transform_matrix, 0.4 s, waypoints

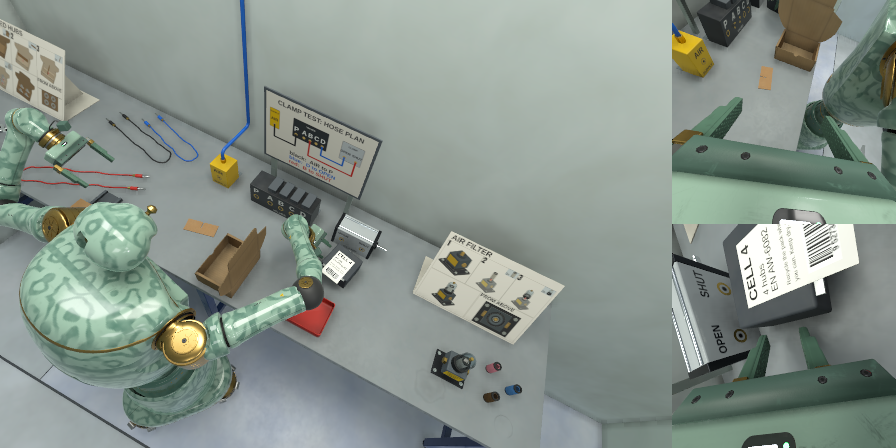R 637 -256 914, 42 -43 -80, -89 -3 -46, 42. L 242 405 1130, 28 -74 -61, -93 -36 1, 110. Base. Camera 46 -526 2064, 52 22 -83, 61 -77 17
right matrix: -0.172 -0.889 0.425 0.637 -0.903 -0.030 -0.428 -0.256 0.393 -0.457 -0.798 0.914; gripper: 0.042
left matrix: 0.228 -0.933 0.278 0.242 -0.567 -0.359 -0.741 0.405 0.791 0.012 -0.611 1.130; gripper: 0.110
base: 0.000 0.000 0.000

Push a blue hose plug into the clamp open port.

right matrix: -0.173 -0.889 0.424 0.637 -0.905 -0.026 -0.425 -0.291 0.389 -0.457 -0.800 0.898
left matrix: 0.228 -0.933 0.278 0.242 -0.567 -0.359 -0.741 0.405 0.791 0.012 -0.611 1.129
base: 0.000 0.000 0.001
